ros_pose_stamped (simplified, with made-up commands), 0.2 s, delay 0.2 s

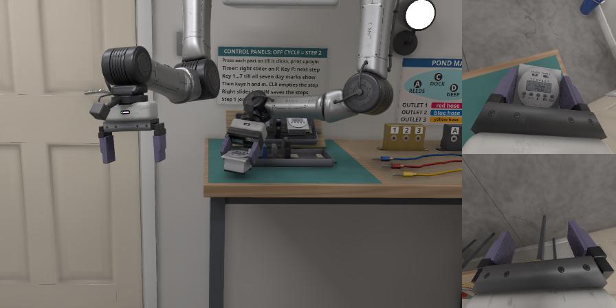R 515 -218 140, 8 9 -99, 4 -100 -9, 94. L 112 -91 55, 72 -19 -67, -20 -98 6, 71. Base. Camera 1403 165 377, -95 -20 -24, -21 98 2
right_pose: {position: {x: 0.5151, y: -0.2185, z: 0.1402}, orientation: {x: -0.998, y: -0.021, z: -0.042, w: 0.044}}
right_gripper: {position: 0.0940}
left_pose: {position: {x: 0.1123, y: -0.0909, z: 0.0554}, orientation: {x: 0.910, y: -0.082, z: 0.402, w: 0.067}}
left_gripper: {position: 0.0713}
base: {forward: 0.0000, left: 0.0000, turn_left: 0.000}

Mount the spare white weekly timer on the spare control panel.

right_pose: {position: {x: 0.5151, y: -0.2182, z: 0.1401}, orientation: {x: -0.998, y: -0.021, z: -0.042, w: 0.044}}
left_pose: {position: {x: 0.0883, y: -0.0725, z: 0.0876}, orientation: {x: 0.938, y: 0.098, z: 0.300, w: 0.144}}
left_gripper: {position: 0.0613}
base: {forward: -0.0001, left: 0.0000, turn_left: 0.000}
